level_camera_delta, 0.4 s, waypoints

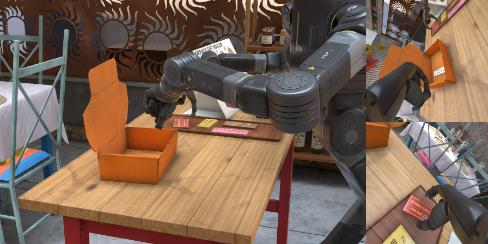R -4 521 1825, -1 100 0, -100 -1 3, 71, tips 15 4 124, 24 90 125, 6 90 126, -10 40 66, -22 40 59. L -70 400 1259, -35 94 3, 16 9 -98, 0, tips 16 -41 106, 20 -50 107, 6 -45 63, -10 -43 56, -22 -42 51. Base. Camera 574, 0 29 96, 100 0 0

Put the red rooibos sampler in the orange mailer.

R498533499500500500501t500500500i500500500m500500500r500500500l500500500 L500500500500500500500t504483489i503515488m500500500r500500500l500500500 B500500500
